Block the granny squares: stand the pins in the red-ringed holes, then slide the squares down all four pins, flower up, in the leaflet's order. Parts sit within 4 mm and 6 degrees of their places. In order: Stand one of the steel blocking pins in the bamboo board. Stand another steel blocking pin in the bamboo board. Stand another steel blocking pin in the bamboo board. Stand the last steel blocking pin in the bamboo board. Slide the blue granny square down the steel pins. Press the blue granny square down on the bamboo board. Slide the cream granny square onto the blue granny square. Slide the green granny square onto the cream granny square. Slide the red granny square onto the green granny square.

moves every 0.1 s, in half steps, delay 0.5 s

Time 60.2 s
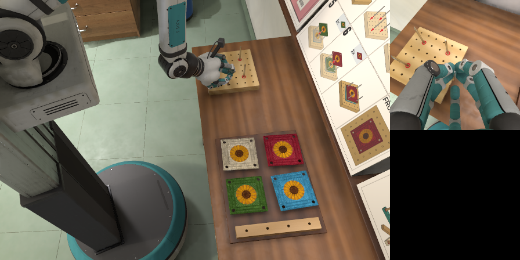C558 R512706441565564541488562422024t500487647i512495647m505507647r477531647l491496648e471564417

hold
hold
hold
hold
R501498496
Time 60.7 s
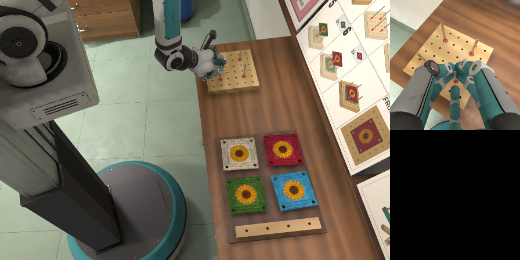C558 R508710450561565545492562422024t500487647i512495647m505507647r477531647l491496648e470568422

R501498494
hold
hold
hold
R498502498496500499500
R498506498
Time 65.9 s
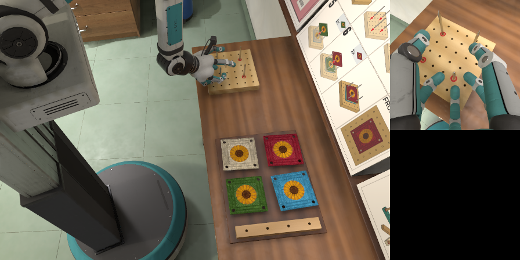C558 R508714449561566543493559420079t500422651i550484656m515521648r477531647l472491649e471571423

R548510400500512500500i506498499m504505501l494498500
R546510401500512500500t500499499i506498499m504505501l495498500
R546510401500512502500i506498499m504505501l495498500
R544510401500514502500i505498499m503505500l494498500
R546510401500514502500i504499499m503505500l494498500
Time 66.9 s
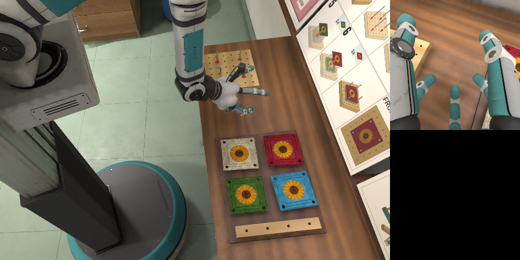C558 R530709406567567531475559423102t500405645i569477653m526535650r477531647l455485650e482565386

R544510403498514502500i504498498m504505499l494498499
R544510403500514502500i507498498m504506500l494498499
R546510403500514500500i507498497m504506499l494498499
R548508404500512500500i507498497m504505499l494498499
R544510403500510502500i506498497m504505499l494498499
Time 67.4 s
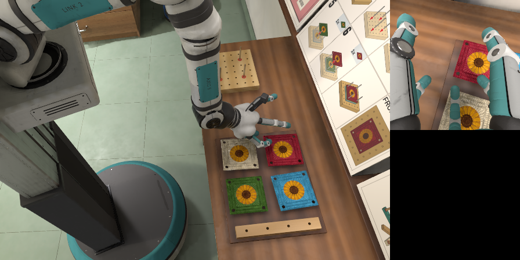C558 R543713379569569522465559427108t500405645i573476651m531542650r477531647l447483650e483569367

R541508407500510502500i505498498m504505499l494498499
R538508416498508502500i503499499m504505499l494498499
R529504439498506500500m504505499
R518502460t500501501m503505499l497499499
R507498481500502500500m502503499
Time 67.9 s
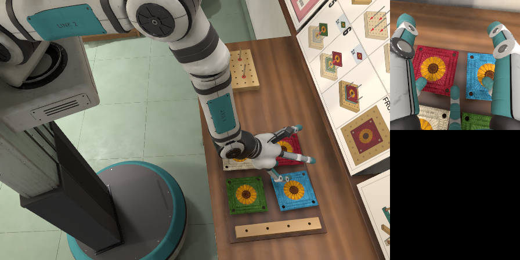C558 R555716353570570515456558431115t500405645i583473648m537550649r477531647l438480648e482575352

R501496494500502500500
R498498502t500501500
hold
Rt500501500
hold
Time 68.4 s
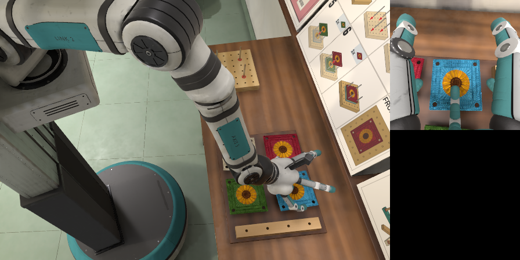C558 R562718338570570511453558433120t500405646i586472647m542557647r477531647l432478647e481579345

hold
R495496503
hold
R497498504
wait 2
Rr502497501
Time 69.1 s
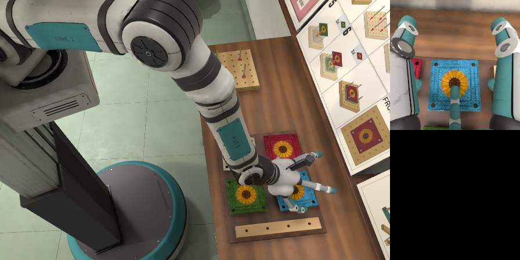C558 R562717339570570511453558433119t500407646i586472647m542558647r477531647l432478647e481579346

hold
Rr502497501
Rr502497501
Rr502497501
Rr503496500
Rr503495499
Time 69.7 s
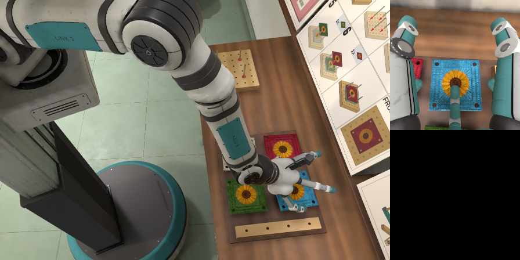C558 R562718339570570511453558433118t500407646i586472647m542558647r479530648l432478647e482579346

Rr504495499
Rr504495499
Rr504495499
Rr504495499
Rr504495498
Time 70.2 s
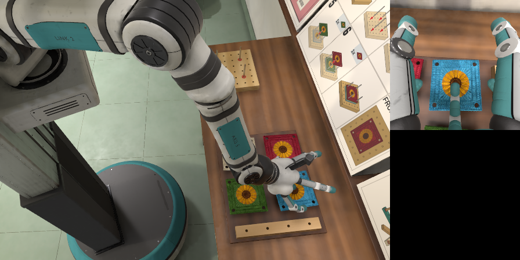C558 R562718339570570511453558433114t500407646i586472647m542558647r482525648l432478647e482579346

R498500500t500502501r507490496
R498510500r507490496
R496524499t500501500r507490495
R496530501r507490495
R498528500r507490495
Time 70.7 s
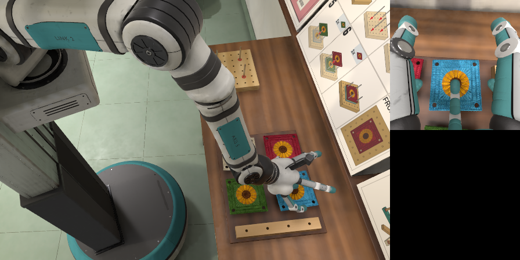C558 R562718339570570511453558433108t500407646i586472647m542558647r488517647l432478647e482579346

R498526500r507491494
R498522500t500499500r505493495
R498512502
hold
hold
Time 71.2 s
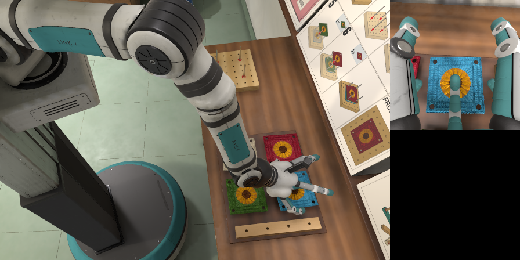C558 R562724339570570511453558433095t500409646i586472647m542558647r498503640l432478647e483585345

hold
Rm494492500l510503500
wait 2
Rm496494500l507502500
Rt500499500m493492499l510504500
Rm491490499l512506499
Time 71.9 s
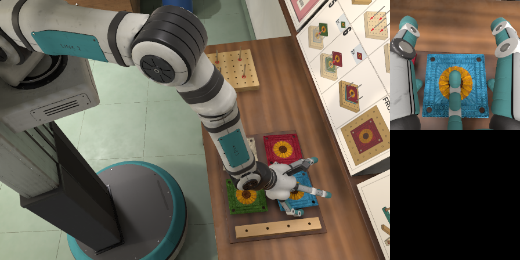C558 R562727339570570511453558433097t500408646i586472647m542557647r503496635l432478647e483588345

Rm489489499l514508499
Rm487489499l515510499
Rm485489499l515511499
hold
hold
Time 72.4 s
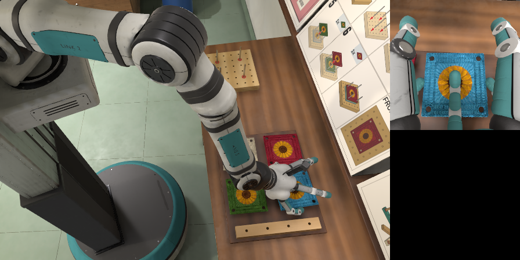C558 R562727339570570511453558433093t500407646i586472647m539551646r503496635l439479647e483588345

R498482500500502500500
R495464505
R486450528
R476448553
R467454576
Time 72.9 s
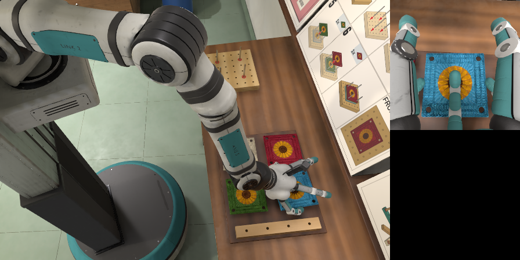C558 R562727339570570511453558433093t500406646i586472647m538552646r503496635l439480646e483588345

R461466590
R458476597
R458482599500502500500
R456484599
R458486599
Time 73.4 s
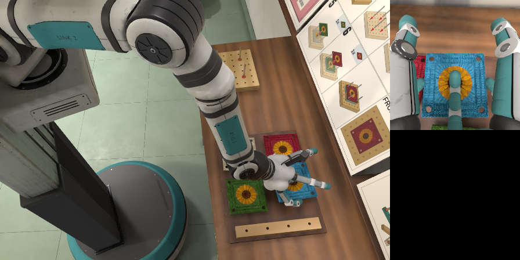C558 R559717346570570510452558434093t500406646i586472647m538552646r503496635l439480646e482575352

R458486597
R458486597
R456486599500502500500
R456488599
R458488597
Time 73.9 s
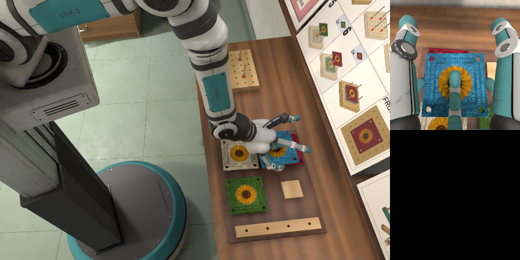C558 R548712372570570509451557434093t500406646i586472647m538552646r503496635l439480646e483567370

R458488597
R458486597
R458486597
R456486597500502500500
R456486597
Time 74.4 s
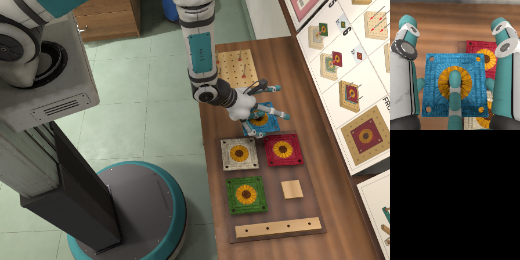C558 R537709399570570508450557435093t500406646i586472647m538552646r503496635l439480646e480563393

R458486597
R461488595
R459488595
R459490595
R461494592
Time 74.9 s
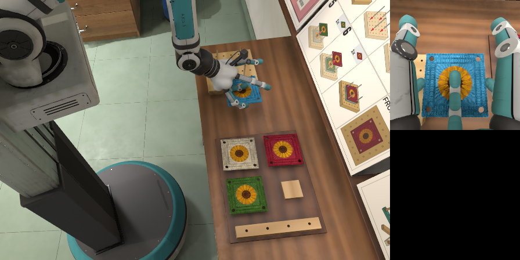C558 R526705425571570508450557435093t500406646i586472647m538552646r503496635l439480646e469560416

R463500580502502500500
R474506557
R485512534500500500500
R494508513
hold
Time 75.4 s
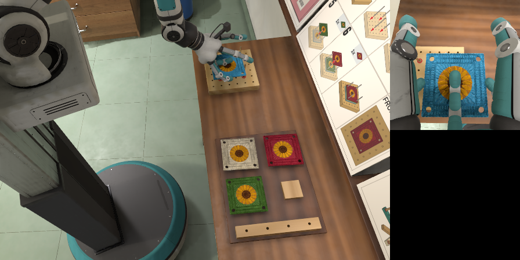C558 R515703451571570507450557435093t500406646i586472647m538552646r503496635l439480646e455559434

hold
hold
hold
R499498496
R499498494
